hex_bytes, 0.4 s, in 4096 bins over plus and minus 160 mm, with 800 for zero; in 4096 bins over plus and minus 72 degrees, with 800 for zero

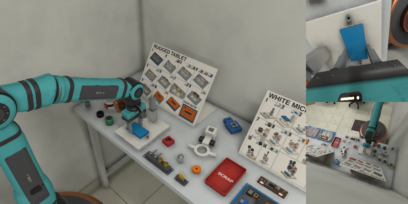R -111 894 941, 0 100 0, -70 0 -72, 55. Base. Camera 934, -2 62 78, 100 3 0

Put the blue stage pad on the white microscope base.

7F380581D7FF8017F28EE800800800
